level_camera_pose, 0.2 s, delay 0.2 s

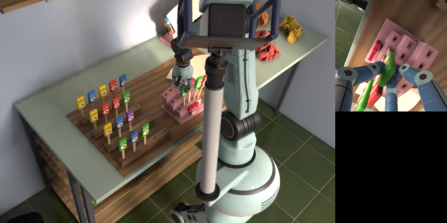R 134 1059 1151, 10 99 6, -69 2 72, 6, tips 0 -18 147, 5 4 146, -6 4 146. Base. Camera 1242, 4 73 69, 100 -6 0
R533765538510599506431502572006t500500500i500500500m500500500 B500500500

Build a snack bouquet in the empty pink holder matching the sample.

R533765538509599506431502572007t500498500i502501500m498501500
